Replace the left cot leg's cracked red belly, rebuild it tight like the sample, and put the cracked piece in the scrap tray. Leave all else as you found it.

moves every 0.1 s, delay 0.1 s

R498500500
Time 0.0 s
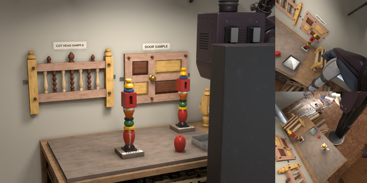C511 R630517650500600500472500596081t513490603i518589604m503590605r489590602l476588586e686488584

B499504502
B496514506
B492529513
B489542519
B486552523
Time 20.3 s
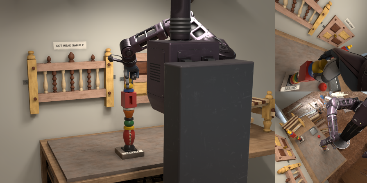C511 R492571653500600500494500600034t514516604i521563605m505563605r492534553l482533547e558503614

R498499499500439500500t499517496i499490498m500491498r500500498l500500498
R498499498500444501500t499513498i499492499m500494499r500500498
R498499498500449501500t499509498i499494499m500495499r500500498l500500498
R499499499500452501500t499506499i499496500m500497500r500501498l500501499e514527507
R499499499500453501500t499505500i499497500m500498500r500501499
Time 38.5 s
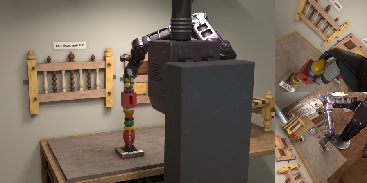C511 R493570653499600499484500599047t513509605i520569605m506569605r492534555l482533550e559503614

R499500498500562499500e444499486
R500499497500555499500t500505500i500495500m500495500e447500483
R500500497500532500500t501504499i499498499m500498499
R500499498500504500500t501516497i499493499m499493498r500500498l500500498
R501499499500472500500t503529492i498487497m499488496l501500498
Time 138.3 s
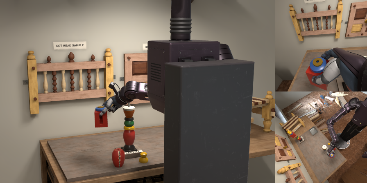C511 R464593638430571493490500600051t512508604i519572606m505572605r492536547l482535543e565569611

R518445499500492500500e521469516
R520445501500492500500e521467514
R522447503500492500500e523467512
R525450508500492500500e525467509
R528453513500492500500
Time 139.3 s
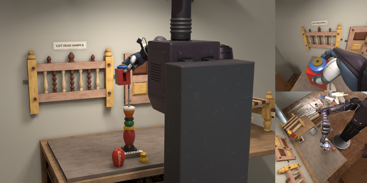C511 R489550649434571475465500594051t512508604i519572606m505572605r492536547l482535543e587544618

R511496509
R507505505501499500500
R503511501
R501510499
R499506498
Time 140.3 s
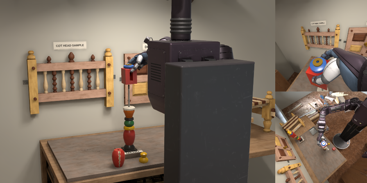C511 R493552653434571474462500593051t511508605i519572606m505572605r492536547l482535543e589545617

R498506497
R498509497
R499509498
hold
Rt503516498
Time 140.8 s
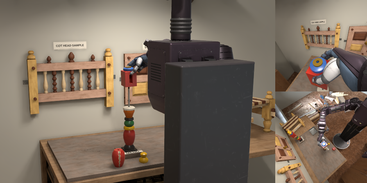C511 R493556652434571473462500593051t511508605i519571606m505572605r492536547l482535543e589547616

hold
R499499498
hold
R499503498
R499508498
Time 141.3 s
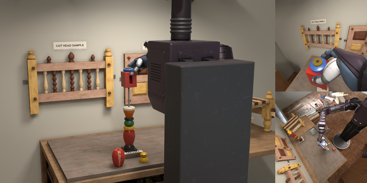C511 R493556652434571474462500593051t512508604i519572606m505572605r492536547l482535543e589548616

R500517498
R500525498
R500530498e504511496
R500532499
R500531499
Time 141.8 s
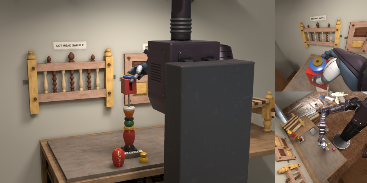C511 R493567652434571474462500593051t512508604i519572606m505572605r492536547l482535543e591553615

R500529498
R499524498
R499516498
R499510498t500508500i500496500m500496500
R499504498t500499500i500499500m500499500
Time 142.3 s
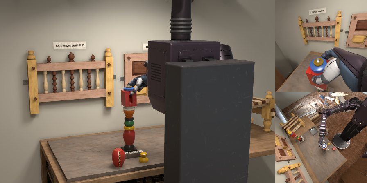C511 R493579652434571474462500593051t512508604i519572606m505572605r492536547l482535543e591558613

Rt500498500i500502500m500502500
Rt500496500i500504500m500504500
Rt500496500i500505500m500505500
Ri500503500r500499501l500500501
Rt501498500i500501500r500499504l500500502
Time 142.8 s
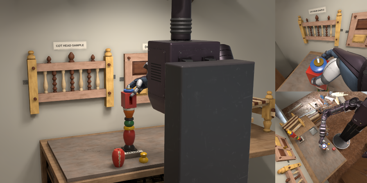C511 R493580652434571474462500593061t512503605i520576606m505576606r492536547l482535543e591558613

Rr500499503l501498504
Rr500499505l500499502
Rr500499504l501499504
Rr500499504
Rl501499502
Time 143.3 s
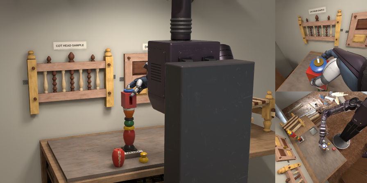C511 R493580652434571474462500593063t513501605i520577606m505577606r492534554l482533548e591558613

Rl500500501
R501498499t500497500i500504500m500503500l500500501
R506493501l500500501
R512486504t500497500
R521477507
R527472508500499499500
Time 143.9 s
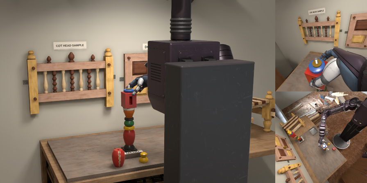C511 R496577654434571474463500593070t512498605i520581606m505580606r492534555l482533550e594555613

R527475507502497498500
R523486502503495497500t500505500i500497500m500496500
R518500497505492496500
R515511492507488495500t500505500i500497500m500496500
R513519489509486493500t500503500i500497500m500497500
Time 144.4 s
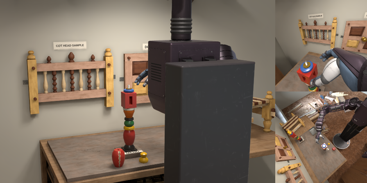C511 R508570656440575472455497589063t513502605i520578606m505577606r492534555l482533550e601551611

R512522487510485492500
R512524486510485492500i500502500m501500500
R512525485511484492500t500506500i500499500m500497499r500500499l500500499
R510527485511484492500t500501500m500499500r499500500l500499500
R508530484510484492500t500504500i500499500m500497500l500499500e505503496
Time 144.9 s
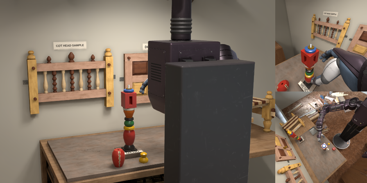C511 R515582650458586473433490573055t513507605i520576606m505573605r492534555l482533550e605554608

R504534483510485492500t500497500i500499500m500501500r500500501l500500501
R501537482510485491500
R496542480510484491500t500497500
R492546479510484492500
R489550479511484492500
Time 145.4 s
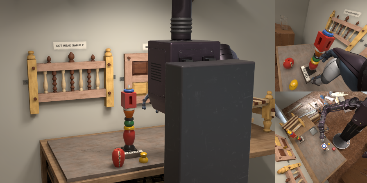C511 R517601642477595480414490551057t513505605i519575606m505574605r492533556l482533551e604559607

R487551479511485492500
R486551478510485492500
R487551477510485492500
R489545480509487493500
R490539483508488494500e484514499
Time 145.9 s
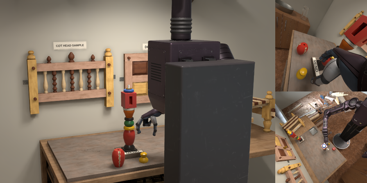C511 R511626632494600493403496525057t513505605i519575606m505574605r492534556l482533551e595569605

R493528487506492495500
R495518491504495497500
R497509495502497498500
hold
hold
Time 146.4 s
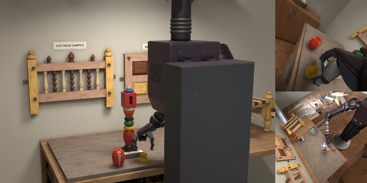C511 R509637628500600500401500514057t513505605i519575606m505574605r492534556l482533551e591572605

hold
R499506499
R499515499
R499525499
R500529499t500504500i500497500m500496500
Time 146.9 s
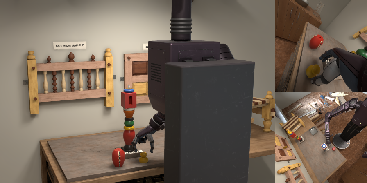C511 R509642628500600500401500514057t513505605i519575606m505574605r492534556l482533551e590575604

R500527499
R500519499
R499511499i500501500l500500499
Rt500506500i500498500m500497500r500500499
Rt500501500i500501500m500499500
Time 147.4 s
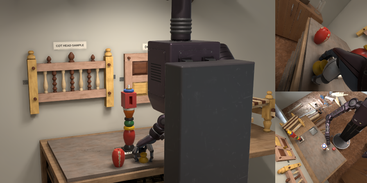C511 R509651628500600500401500514049t513509605i519572606m505570605r492533556l482533550e586578603

R500499499t500506500i500497500m500496500l500500499
Rt501511499i500494500m500493499r500500497l501500498
Rt501514498i500492499m500492499
Rt500499500i500493500m500501500r500500501l500500501
Rt499501500i501500500m500498500
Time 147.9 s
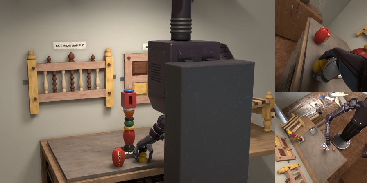C511 R509651628500600500401500514037t513516604i520566605m505566605r492533553l482533548e587578603

Rt500508499i500498500m500495499r500501501l500500501
Rt501512498r500500498l501500498
Ri499497499m500495499
Rt501511498i499495499m500493499r500500498
Rt500510498r500500498l500500498
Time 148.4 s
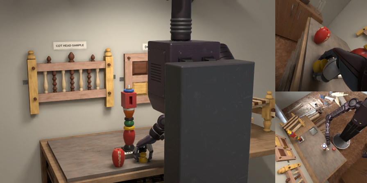C511 R509651628500600500401500514036t513517604i520566605m505566605r492533553l483533548e587578603

Rr500500498
Rr500500498l500500498
hold
Rt500511498r500500498l500501498
R499496499
R499488499
R500477499r500501499l500501499
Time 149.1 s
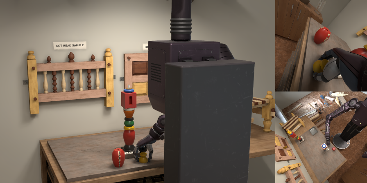C511 R509650628500600500401500514036t513517604i520566605m505565605r492533549l482534544e587578603

R500466499
R499456499
R498447500500498500500
R496442501500496500500m500493498r499501499l500501499
R495441501500492500500t500513497i500495499m500492498e505470514
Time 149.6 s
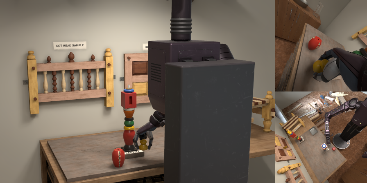C511 R509630628500600500401500513036t513517604i520566605m505565605r492534548l482535543e593569607

R493441502499489500500t500515497i500494499
R493441503499488500500m500491498r500501499
R492441503500487500500
R492441503500487500500t501515497
R491441505500487500500
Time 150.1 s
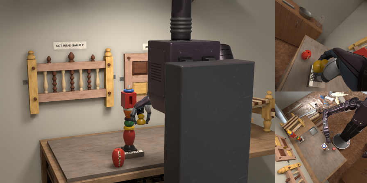C511 R506602630500600500400500494035t513517604i520565605m505565605r492536547l482535542e591555614

R490443509500487500500
R487445515500488500500e476472513
R484449521500488500500e471465513
R482454527500489500500e466459512
R481459532500491500500e464456508
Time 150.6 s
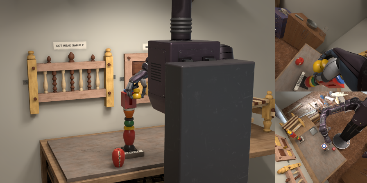C511 R500575637500600500404500473035t513517604i520565605m505565605r492536547l482535542e579540620

R483467531500493500500
R486473527501494500500
R489483519501496500500
R493493512501497500500e481482498
R496502507e489486499
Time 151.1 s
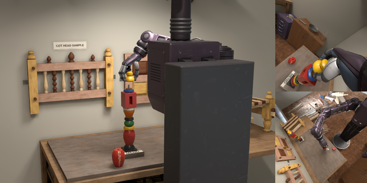C511 R493562651500600500407500462035t513517604i520565605m505565605r492536547l482535542e563528620

R498509503e495494500
R499511500
hold
hold
hold
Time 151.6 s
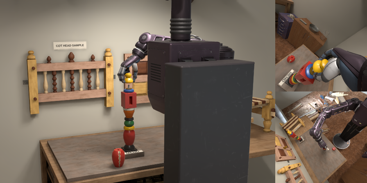C511 R492565652500600500408500461035t513517604i520565605m505565605r492536547l482535542e562527620

R500503497
R501507497e504499500
R501508498
R500507498
R497507498
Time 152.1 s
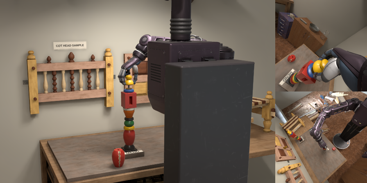C511 R493568652500600500408500461035t513517604i520565605m505565605r492536547l482535542e563527620

R496506498
R496503498
hold
hold
hold
R500499499500520500500t502524493i498489499m500487496r500500501l500499501e519494502
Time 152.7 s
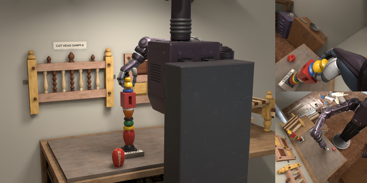C511 R492570652500600500408500461035t513517604i520565605m505565605r492536547l482535542e562528620

R499499500500540500500t503534487i498484497m500482493
R500499499500551500500t503531488i498486497m500483494e536477498
R500499498500551501500t504534487i498485497m500482494r500501500
R499499498500550501500t503532488m500483494
R498499498499549501500t503529490i498487498m500484495l500501499e498465493
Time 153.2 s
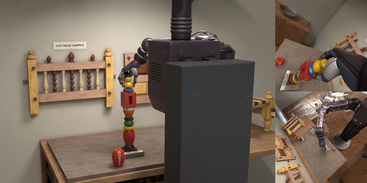C511 R492570653501600501404500528034t513518604i520564605m505565605r492536547l481535543e574517619

R498499499499550501500t502525492i498489498m500486496r500500499
R499499499500552500500t502522494i498491499m500488497
R499499500500554500500t502519495i498492499m501489497
R499499500500554500500t502518495e464487494
R500499500500554500500i499492499m501490497
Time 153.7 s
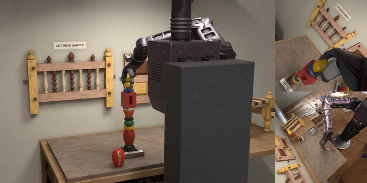C511 R492570652500600500458500591035t514517604i519565605m505565605r492536547l481535542e564506616

R500499499500554500500t501520495m500489497e453490489
R500499498500554500500t501524493i499490498m500487496e450492486
R500499497500554500500t501523493e447494482
R499499497500538500500t501511498i499495500m500494499
R499499498500516500500t501499500i500501500m500501500
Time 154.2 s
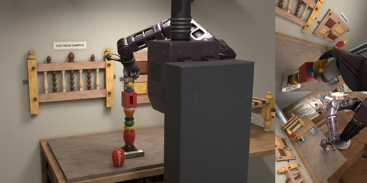C511 R493570653500600500545500589035t513517604i520565605m506565605r492536547l481535542e542503610

R500499499500486500500t501497500i500503500m500503500e509493501
R501499499500460500500t501496500i500505500m500505500
R501499499500444500500t500494500i500505500m500505500r500500501l501499502
R500500498500439500500t499494500i500501500m500501500r500498505l500499502e556506515
R499500498500438500500r500499504l500499504
